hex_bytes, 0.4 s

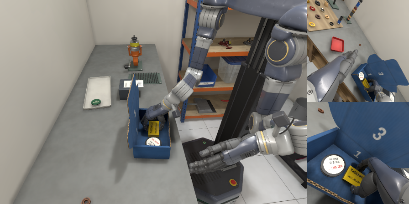R 7 595 566, 0 100 0, -100 0 3, 46, tips 15 16 124, 23 77 125, 7 77 125, -10 42 56, -22 41 51. L 161 400 347, -60 25 76, 60 -48 63, 29, tips 55 -104 74, 27 -143 97, 4 -153 102, -18 -144 97, -40 -123 85. Base. Camera 616, 1 61 79, 100 -1 0

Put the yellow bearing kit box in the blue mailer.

8008008008008008007297F974B810807873808802874810800800800800800800800800800800800800B27800800800800800800800800800800800800800800800800800800
